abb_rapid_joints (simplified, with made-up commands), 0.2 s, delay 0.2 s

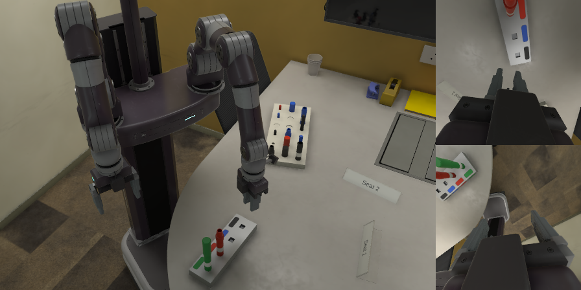R joints 15 4 27 118 0 30 -15, 342 -263 318, 0 0 -100, 0 -100 0, 94. L joints -12 35 35 85 1 24 -80, 452 107 179, 0 -1 -100, -100 2 -1, 26. Torso joints 809. Base. Camera 1148 -443 1184, -64 40 -65, 54 84 -1
T_ROB_R: MoveAbsJ [14.8,4.2,27.3,118.3,0.0,30.2,-14.9], v10, fine, tool0;
T_ROB_R: g_MoveTo 94.0;
T_ROB_L: MoveAbsJ [-11.6,34.8,35.5,84.9,0.6,24.4,-80.3], v10, fine, tool0;
T_ROB_L: g_MoveTo 26.2;
Set_torso [809.5];
Set_base [0.0,0.0,0.0];

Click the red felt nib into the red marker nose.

T_ROB_R: MoveAbsJ [14.8,4.1,27.3,118.3,-0.1,30.2,-14.7], v10, fine, tool0;
T_ROB_L: MoveAbsJ [3.0,31.3,39.6,90.8,0.0,18.0,-73.1], v300, fine, tool0;
